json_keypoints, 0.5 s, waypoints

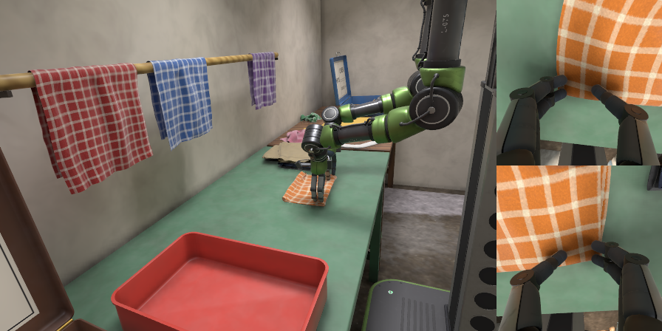R 412 -109 30, 0 -3 -100, 6 -100 3, 36, tips 0 -27 146, 12 26 147, -12 26 147. L 399 94 30, 0 3 -100, 6 -100 -3, 36, tips 0 27 146, 12 -26 147, -12 -26 147. Base. Camera 127 1087 521, 46 -82 -33, -89 -46 -10
{"right": {"points": [411.2, -105.0, 149.6, 409.9, -80.5, 28.8, 413.4, -136.5, 30.5], "thumb": [0.0, -27.3, 145.5], "index": [11.5, 26.0, 146.5], "middle": [-11.5, 25.7, 146.6]}, "left": {"points": [399.1, 90.7, 150.0, 400.8, 65.7, 29.4, 397.1, 121.8, 30.8], "thumb": [0.0, 27.2, 145.5], "index": [11.5, -26.1, 146.8], "middle": [-11.5, -26.1, 146.8]}, "base": [0.0, 0.0, 0.000]}

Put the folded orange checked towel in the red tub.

{"right": {"points": [411.3, -104.8, 145.0, 410.0, -80.2, 24.2, 413.5, -136.5, 25.9], "thumb": [0.0, -27.4, 145.5], "index": [11.5, 26.4, 146.4], "middle": [-11.5, 26.5, 146.5]}, "left": {"points": [398.5, 91.1, 144.9, 400.1, 66.0, 24.2, 396.5, 122.2, 25.7], "thumb": [0.0, 27.3, 145.5], "index": [11.5, -26.2, 146.7], "middle": [-11.5, -26.5, 146.8]}}
